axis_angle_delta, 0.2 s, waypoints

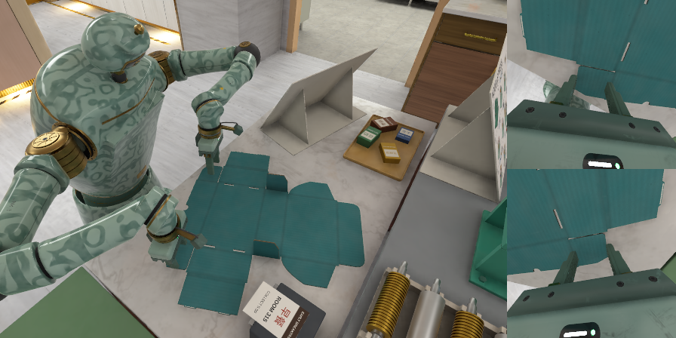R 506 -303 34, -2 10 -99, 14 -98 -10, 53. L 463 16 32, 3 -10 -99, 14 -98 10, 52. Base. Camera 798 -593 702, -22 67 -71, 95 31 0

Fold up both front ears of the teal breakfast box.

right position: -0.6 -0.8 -2.0; rotation: -0.76 0.65 -0.08 0.7
left position: -0.9 0.6 -2.0; rotation: 0.88 0.47 -0.07 0.7
base: 0.0 0.0 0.0
